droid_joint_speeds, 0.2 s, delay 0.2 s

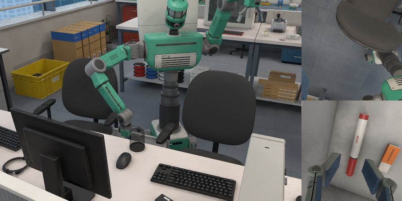R joints 91 50 40 96 -82 -44 -21, 407 -392 82, -15 9 -98, 84 -51 -18, 35. L joints 156 1 1 43 -1 -113 0, 497 290 837, 0 0 -100, 0 -100 0, 116. Torso joints 212. Base. Camera 2053 -627 1171, -88 20 -43, 22 97 1

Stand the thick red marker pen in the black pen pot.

[-0.27, -0.29, 0.05, -0.34, 0.12, 0.13, -0.04, 0.70, -0.01, 0.00, 0.00, -0.01, 0.00, 0.00, 0.00, 0.00, 0.000, 0.000, 0.000, 0.00]
